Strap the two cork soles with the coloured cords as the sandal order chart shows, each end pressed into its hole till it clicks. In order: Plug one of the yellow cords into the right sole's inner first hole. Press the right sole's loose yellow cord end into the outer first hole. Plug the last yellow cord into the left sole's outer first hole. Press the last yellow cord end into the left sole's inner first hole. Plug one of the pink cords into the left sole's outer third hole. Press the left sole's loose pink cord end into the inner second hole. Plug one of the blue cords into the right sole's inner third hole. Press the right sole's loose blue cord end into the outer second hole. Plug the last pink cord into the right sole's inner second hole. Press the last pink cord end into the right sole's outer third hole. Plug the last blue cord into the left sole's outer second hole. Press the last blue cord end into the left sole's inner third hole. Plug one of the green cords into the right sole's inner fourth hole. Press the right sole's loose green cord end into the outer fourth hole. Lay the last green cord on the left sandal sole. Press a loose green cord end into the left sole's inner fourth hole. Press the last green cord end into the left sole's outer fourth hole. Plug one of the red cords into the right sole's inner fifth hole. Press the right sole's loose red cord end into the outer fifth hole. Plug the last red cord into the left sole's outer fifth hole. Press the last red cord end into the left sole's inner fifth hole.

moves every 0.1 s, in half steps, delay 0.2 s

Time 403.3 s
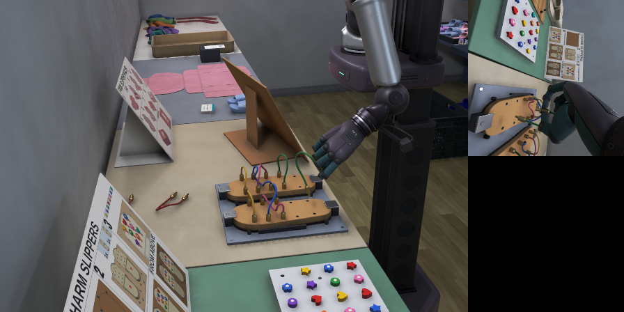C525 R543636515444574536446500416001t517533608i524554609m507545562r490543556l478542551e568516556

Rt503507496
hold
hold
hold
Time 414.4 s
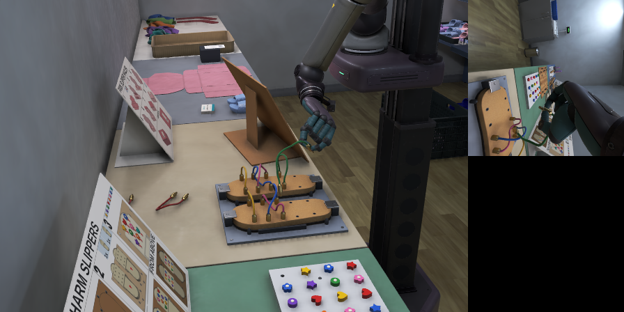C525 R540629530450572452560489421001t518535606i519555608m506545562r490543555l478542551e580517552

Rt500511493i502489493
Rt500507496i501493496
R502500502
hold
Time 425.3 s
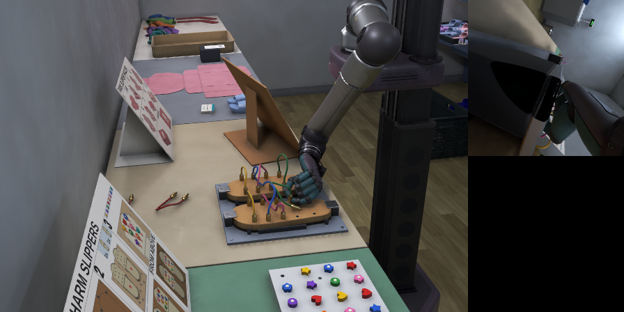C525 R527664529422541452554503416000t516536605i518556609m506545562r490543555l478542551e580567538

Rt501505498i501495498
R500498502t500499500i500501500
R498488500t500496501i499503500
R495476497t500495501i499505500
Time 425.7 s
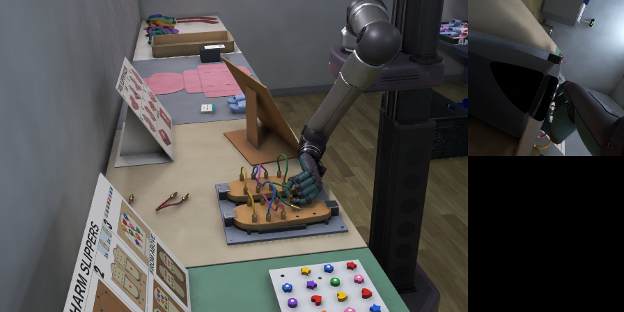C525 R527664529422541452554503416000t516536606i519556609m506545562r490543555l478542551e580566538

R495468497t501494502i499507499m500499505r500498504l500498503e511474498
R498470500t501497500i500505499m500498507l500499503e513478499
R502478502t501501500i500502499m500499508r500498507l501498506
Rm500499507l501499502
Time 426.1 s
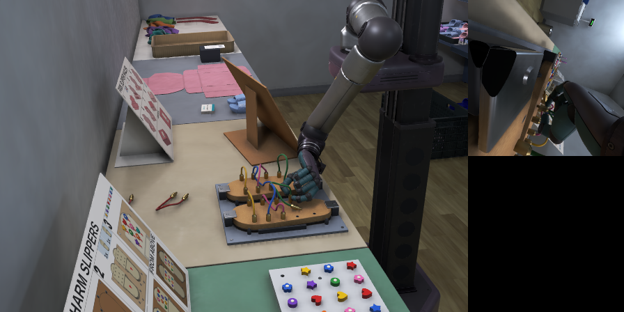C525 R526660528422541452554503416010t517529607i518563608m506544566r490542558l478541553e581563538

Ri500499500m500500505r500500502l501498503
R500498500t500505500i500495500r500499504l500499504
hold
Ri500495500m500500501
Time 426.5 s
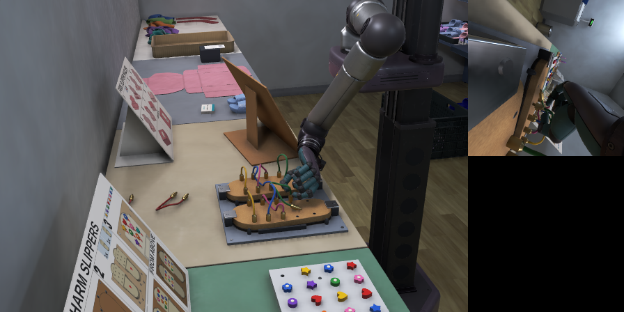C525 R526659528422541452554503416007t517531607i518563608m506543573r490541563l479539556e582562538

Ri501495500
Ri501495500
Rt501501500i501495500
Rt500497500i500495500
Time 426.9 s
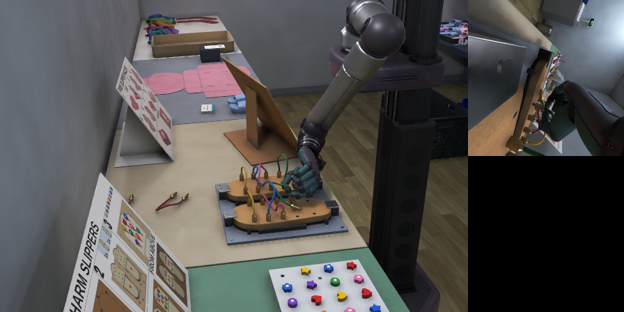C525 R526659528422541452554503416000t517536607i519557608m506543574r490540566l478539560e582562538

Ri500495499
Ri501495498
Rt500500499
Rt501508496i502493495m500500499r500500499l501500499
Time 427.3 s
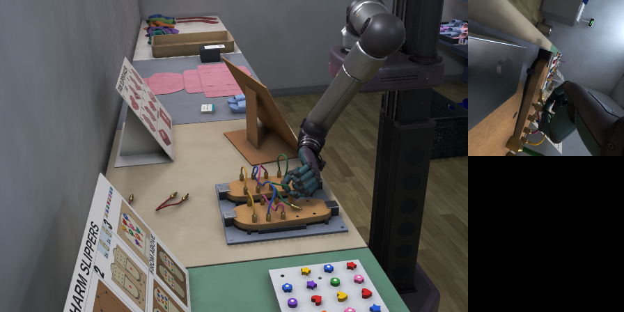C525 R526659528422541452554503416000t517533607i519552608m506543574r490540566l478539560e582562538

Rt501515493i502488492m500500497r500500497l501500497
Rt501510496i500492495
R501502504t501511495i499490494m500500497r500500497
R503504505t501513494i501488492m500500497r500500497l501501497
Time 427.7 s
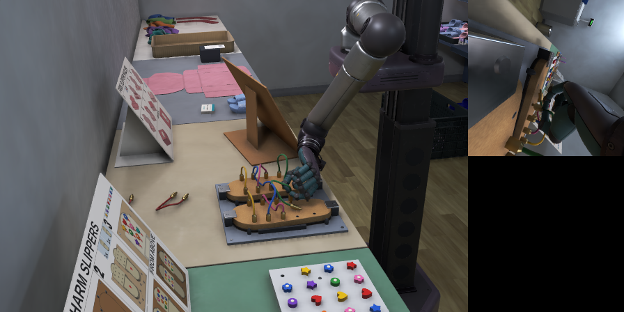C525 R526659528422541452554503416000t518536606i521550607m506543572r490540564l479539558e582562538

R503506505t502514493i502487491m500500497
R503508505t502515492i503486490m500500497r500500497
Rt502517490i503484488m500500497r500501497l500500498
R501508504t503518489i504483487m500500497l500500498
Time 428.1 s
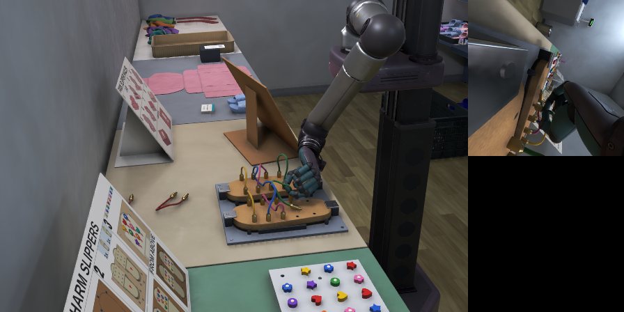C525 R526659528422541452554503416000t518537606i519550607m506543569r490540561l479540555e582562538

R501510504t503519488m500500497r500501497l500500498
R503512507t503518489i504482487m500500497l500501498
R503516507m500501498r500501498
R503516507t503518489m500501498
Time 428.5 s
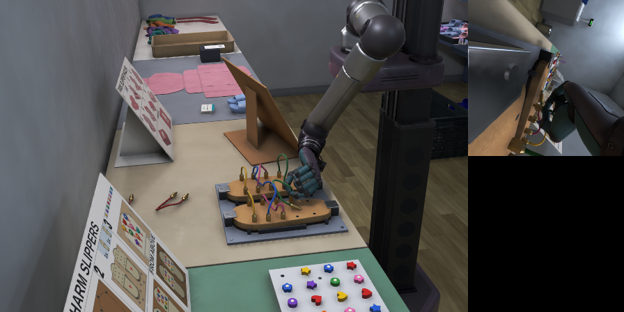C525 R526660528422541452554503416000t517538605i519550607m507543565r490541558l479540552e581563538

R501516506i504482486r499501499l500501499
R501516506m500501499r499502499
hold
hold
